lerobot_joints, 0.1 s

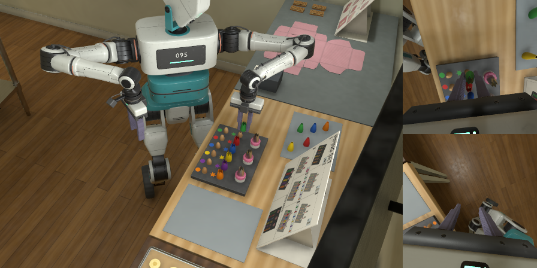R joints 124 52 -109 118 -69 88 132, 381 -220 175, 0 0 -100, -94 -34 0, 57. L joints 104 60 -105 130 93 -84 33, 346 232 75, 0 0 -100, 58 82 0, 26. Torso joints 296. Base. Camera 1446 -227 1223, -68 17 -71, 22 98 2
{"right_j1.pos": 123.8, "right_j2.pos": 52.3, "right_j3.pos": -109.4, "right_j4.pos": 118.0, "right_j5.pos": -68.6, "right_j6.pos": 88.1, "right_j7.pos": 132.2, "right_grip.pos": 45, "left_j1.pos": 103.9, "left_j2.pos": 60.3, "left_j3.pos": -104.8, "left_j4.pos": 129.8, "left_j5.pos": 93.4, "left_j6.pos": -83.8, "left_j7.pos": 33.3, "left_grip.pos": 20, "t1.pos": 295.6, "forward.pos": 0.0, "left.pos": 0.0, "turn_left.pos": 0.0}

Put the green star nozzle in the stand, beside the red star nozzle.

{"right_j1.pos": 123.8, "right_j2.pos": 52.3, "right_j3.pos": -109.4, "right_j4.pos": 118.0, "right_j5.pos": -68.5, "right_j6.pos": 88.1, "right_j7.pos": 132.2, "right_grip.pos": 45, "left_j1.pos": 102.9, "left_j2.pos": 58.6, "left_j3.pos": -105.0, "left_j4.pos": 130.5, "left_j5.pos": 92.4, "left_j6.pos": -82.9, "left_j7.pos": 36.2, "left_grip.pos": 0, "t1.pos": 295.6, "forward.pos": -0.2, "left.pos": 0.0, "turn_left.pos": 0.0}
